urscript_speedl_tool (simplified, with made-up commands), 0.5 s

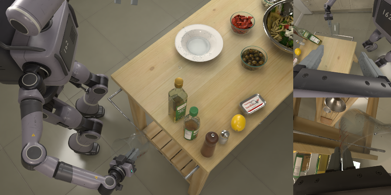R -121 1250 418, 45 45 77, -88 34 32, 10. L -135 894 938, -15 67 -72, -72 43 55, 94. Camera 2116, -5 88 48, 100 6 0

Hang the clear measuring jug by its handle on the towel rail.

right: speedl(in_tool([0.040, -0.002, 0.078, 0.06, -0.12, -0.04]), a=5)
right: rq_move(255)
left: speedl(in_tool([0.000, 0.000, 0.000, 0.00, 0.00, 0.00]), a=5)
left: rq_move(0)
